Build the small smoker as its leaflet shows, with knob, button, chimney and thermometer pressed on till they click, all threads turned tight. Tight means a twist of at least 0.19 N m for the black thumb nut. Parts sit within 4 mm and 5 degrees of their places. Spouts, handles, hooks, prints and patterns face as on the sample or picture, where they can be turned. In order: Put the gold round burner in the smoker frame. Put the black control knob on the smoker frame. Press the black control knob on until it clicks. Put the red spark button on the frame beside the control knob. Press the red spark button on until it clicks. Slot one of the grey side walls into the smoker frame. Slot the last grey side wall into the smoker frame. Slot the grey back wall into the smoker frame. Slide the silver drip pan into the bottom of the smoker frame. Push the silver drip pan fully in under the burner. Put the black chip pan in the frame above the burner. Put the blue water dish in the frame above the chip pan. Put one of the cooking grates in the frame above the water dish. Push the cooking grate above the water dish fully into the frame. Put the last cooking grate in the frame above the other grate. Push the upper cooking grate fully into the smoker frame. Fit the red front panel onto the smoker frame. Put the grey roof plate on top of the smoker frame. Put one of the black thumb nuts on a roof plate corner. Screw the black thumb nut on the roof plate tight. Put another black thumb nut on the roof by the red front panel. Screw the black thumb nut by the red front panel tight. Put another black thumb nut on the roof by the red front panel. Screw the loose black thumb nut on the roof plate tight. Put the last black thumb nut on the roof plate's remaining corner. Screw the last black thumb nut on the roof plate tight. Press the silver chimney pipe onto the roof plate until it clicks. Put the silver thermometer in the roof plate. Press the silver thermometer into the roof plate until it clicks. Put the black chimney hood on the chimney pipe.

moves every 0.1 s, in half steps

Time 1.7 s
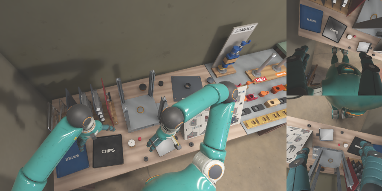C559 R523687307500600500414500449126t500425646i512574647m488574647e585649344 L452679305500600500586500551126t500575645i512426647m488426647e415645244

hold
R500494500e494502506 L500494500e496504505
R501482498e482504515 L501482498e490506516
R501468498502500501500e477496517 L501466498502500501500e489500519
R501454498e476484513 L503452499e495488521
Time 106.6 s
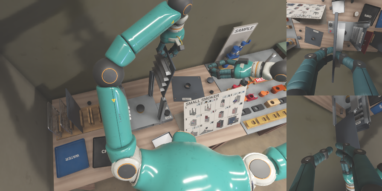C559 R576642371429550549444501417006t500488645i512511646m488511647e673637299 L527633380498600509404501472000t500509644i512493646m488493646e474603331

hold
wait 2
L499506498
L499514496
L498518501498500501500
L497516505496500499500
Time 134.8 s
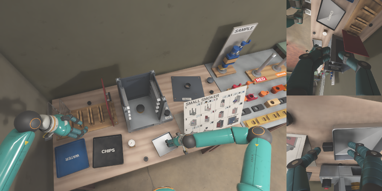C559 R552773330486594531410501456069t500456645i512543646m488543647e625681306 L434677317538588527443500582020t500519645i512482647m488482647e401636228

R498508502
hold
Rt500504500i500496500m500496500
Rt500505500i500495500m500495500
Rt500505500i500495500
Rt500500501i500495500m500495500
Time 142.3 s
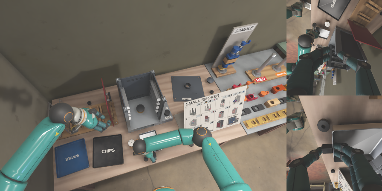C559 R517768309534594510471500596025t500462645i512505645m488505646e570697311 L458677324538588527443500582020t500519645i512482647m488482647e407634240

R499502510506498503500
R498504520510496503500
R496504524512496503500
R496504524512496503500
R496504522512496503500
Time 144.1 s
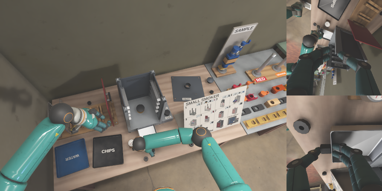C559 R514770319530593520468490594025t500459645i512501644m488500645e569696311 L458677324538588527443500582020t500519645i512482647m488482647e407634240

R504496498
R505496490
R506498482
R506500478t500536490i500479487m500475484e504498502
R506500480
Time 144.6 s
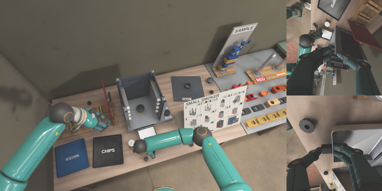C559 R515770317530593522467489594025t500461644i512504645m488503646e570696311 L458677324538589526443500582020t500519645i512482647m488482647e407634240

R503498488
R503500492
hold
hold
hold
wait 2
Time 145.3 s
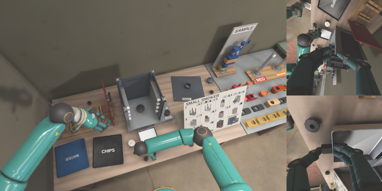C559 R516770314530593522467489594025t500461644i512504645m488503646e570696311 L458677324538588527443500582020t500519645i512482647m488482647e407634240

R495494506496500500500
R491490511492502497500
R489490515492504497500
R490492517494502497500
R494494520
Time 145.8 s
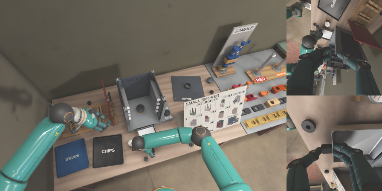C559 R514768318532593516469495595025t500461644i512504645m488503646e568695311 L458677324538589527443500582020t500519645i512482647m488482647e407634240

R494498520500500500500
R494500518t500535490i500478486m500473483
R494498522
R492496521t500537489i500480488m500476485
R494496522
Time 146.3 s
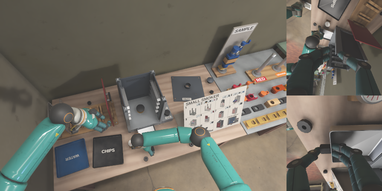C559 R514768320533593514469496595025t500458645i512500643m488500645e567695311 L458677324538588527443500582020t500519645i512482647m488482647e407634240

Rt500540488i500483489m500479486
hold
hold
R497496512
hold
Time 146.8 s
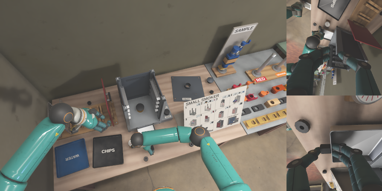C559 R513768321533593514469496595025t500458645i512501644m488500645e567695311 L458677324538588527443500582020t500519645i512482647m488482647e407634240

hold
hold
hold
hold
hold
hold
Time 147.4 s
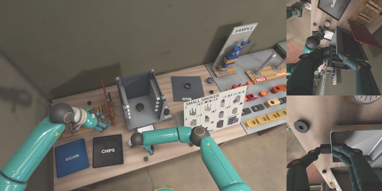C559 R513768321533593515469496595025t500459645i512501644m488501645e567695311 L458677324538588527443500582020t500519645i512482647m488482647e407634240

hold
hold
hold
hold
hold
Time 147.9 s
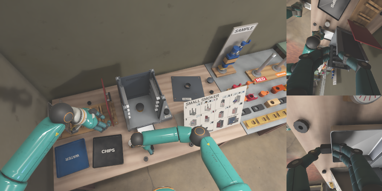C559 R513768321533593515469496595025t500459645i512502644m488501645e567695311 L458677324538588527443500582020t500519645i512482647m488482647e407634240

hold
Rt500538489i500481488m500477485
R500498502
R503498492
R505498484
R506500476t500536489i500479487m500475483
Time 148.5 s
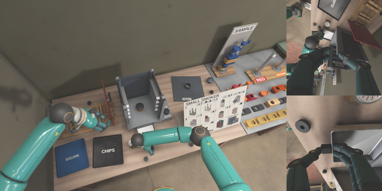C559 R514768320532593515469495595025t500460645i512503644m488502646e567695311 L458677324538588527443500582020t500519645i512482647m488482647e407634240

R506498476
R506498478
R505498484
R503500490
R502500496
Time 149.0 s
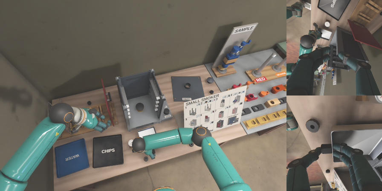C559 R515768315532593516469495595025t500460645i512503644m488502646e569696311 L458677324538589526443500582020t500519645i512482647m488482647e407634240

hold
R500498500
hold
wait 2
R495500512498502500500
R492500523496502500500
